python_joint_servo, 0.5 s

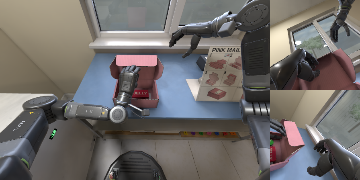R joints 74 38 -24 99 74 -85 -3, 568 -183 272, 22 22 -95, 68 67 31, 63, tips 15 8 124, 21 86 125, 4 86 125, -13 86 122, -27 88 109. L joints 71 31 -93 124 -50 -81 99, 510 1 181, 92 -28 -29, -30 1 -95, 12, tips 15 -32 124, 21 -62 126, 4 -56 125, -13 -56 123, -28 -64 110. Torso joints 195. Base. Head 2 43. Camera 147 2 493, 63 2 -78, 3 -100 0
right.servo_j([1.293, 0.663, -0.419, 1.725, 1.296, -1.491, -0.049])
right.gripper.move(0.063)
right.move_thumb(0.015, 0.008, 0.124)
right.move_index(0.021, 0.086, 0.125)
right.move_middle(0.004, 0.086, 0.125)
right.move_ring(-0.013, 0.086, 0.122)
right.move_little(-0.027, 0.088, 0.109)
left.servo_j([1.231, 0.538, -1.627, 2.170, -0.875, -1.417, 1.724])
left.gripper.move(0.012)
left.move_thumb(0.015, -0.032, 0.124)
left.move_index(0.021, -0.062, 0.126)
left.move_middle(0.004, -0.056, 0.125)
left.move_ring(-0.013, -0.056, 0.123)
left.move_little(-0.028, -0.064, 0.110)
torso.move(0.195)
base.move(0.000, 0.000, 0.000)
head.move(0.028, 0.746)

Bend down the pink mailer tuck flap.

right.servo_j([1.295, 0.664, -0.419, 1.729, 1.297, -1.492, -0.046])
right.move_ring(-0.013, 0.087, 0.122)
right.move_little(-0.027, 0.089, 0.110)
left.servo_j([1.469, 0.628, -1.283, 2.345, -0.025, -1.365, 1.409])
left.gripper.move(0.045)
left.move_thumb(0.015, -0.014, 0.124)
left.move_index(0.021, -0.077, 0.125)
left.move_middle(0.004, -0.079, 0.125)
left.move_ring(-0.012, -0.078, 0.121)
left.move_little(-0.028, -0.079, 0.110)
